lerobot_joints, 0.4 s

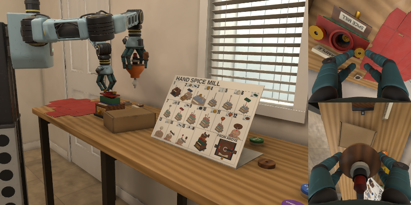R joints 91 40 -79 96 -88 102 -147, 490 -157 302, 0 0 -100, 92 39 0, 76, tips 19 -45 131, 19 47 131, -19 47 131, -19 -45 131. L joints 107 40 -123 120 -93 68 -142, 401 147 153, 5 6 -100, -77 63 0, 21, tips 19 19 131, 19 -19 131, -19 -17 131, -19 18 131. Torso joints 821. Base. Camera 158 -1412 406, 32 92 -21, 95 -32 1
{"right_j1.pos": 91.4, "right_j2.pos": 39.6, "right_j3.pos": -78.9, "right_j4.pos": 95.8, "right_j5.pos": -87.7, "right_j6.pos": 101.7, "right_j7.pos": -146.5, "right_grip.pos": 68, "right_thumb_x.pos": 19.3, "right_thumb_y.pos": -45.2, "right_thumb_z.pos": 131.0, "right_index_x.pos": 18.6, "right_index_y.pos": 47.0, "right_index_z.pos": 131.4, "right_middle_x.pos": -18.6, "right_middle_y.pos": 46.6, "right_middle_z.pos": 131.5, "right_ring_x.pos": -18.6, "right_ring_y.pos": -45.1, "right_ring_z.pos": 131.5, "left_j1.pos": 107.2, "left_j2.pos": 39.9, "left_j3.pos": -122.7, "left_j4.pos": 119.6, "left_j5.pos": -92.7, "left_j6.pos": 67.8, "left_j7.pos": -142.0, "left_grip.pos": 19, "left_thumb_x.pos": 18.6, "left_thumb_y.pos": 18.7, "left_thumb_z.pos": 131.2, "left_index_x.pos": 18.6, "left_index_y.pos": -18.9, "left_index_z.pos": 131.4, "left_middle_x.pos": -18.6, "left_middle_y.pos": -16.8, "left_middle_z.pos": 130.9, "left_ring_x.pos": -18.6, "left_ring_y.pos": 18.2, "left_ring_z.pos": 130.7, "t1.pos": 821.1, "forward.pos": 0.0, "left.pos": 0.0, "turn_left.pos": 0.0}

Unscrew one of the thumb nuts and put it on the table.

{"right_j1.pos": 91.4, "right_j2.pos": 39.7, "right_j3.pos": -78.9, "right_j4.pos": 95.9, "right_j5.pos": -87.7, "right_j6.pos": 101.8, "right_j7.pos": -146.4, "right_grip.pos": 55, "right_thumb_x.pos": 18.6, "right_thumb_y.pos": -17.7, "right_thumb_z.pos": 127.2, "right_index_x.pos": 20.6, "right_index_y.pos": 3.0, "right_index_z.pos": 122.4, "right_middle_x.pos": -16.6, "right_middle_y.pos": 2.6, "right_middle_z.pos": 122.5, "right_ring_x.pos": -16.6, "right_ring_y.pos": -4.1, "right_ring_z.pos": 122.5, "left_j1.pos": 106.3, "left_j2.pos": 39.8, "left_j3.pos": -121.9, "left_j4.pos": 119.4, "left_j5.pos": -88.2, "left_j6.pos": 70.4, "left_j7.pos": -78.9, "left_grip.pos": 4, "left_thumb_x.pos": 18.5, "left_thumb_y.pos": 4.6, "left_thumb_z.pos": 125.5, "left_index_x.pos": 18.6, "left_index_y.pos": 2.5, "left_index_z.pos": 122.8, "left_middle_x.pos": -18.6, "left_middle_y.pos": 2.0, "left_middle_z.pos": 122.9, "left_ring_x.pos": -18.6, "left_ring_y.pos": 0.2, "left_ring_z.pos": 123.7, "t1.pos": 822.0, "forward.pos": 0.1, "left.pos": 0.2, "turn_left.pos": 0.0}
